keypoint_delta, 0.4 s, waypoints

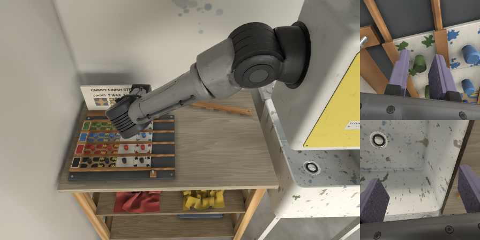R 565 715 643, -13 99 -2, -95 -13 -27, 94. L -151 874 785, 0 100 0, -40 0 -92, 28. Base. Camera 1743, 0 74 67, 100 0 0

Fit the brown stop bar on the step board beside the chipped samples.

R500500500 L644480548493499470507499530 B500500500
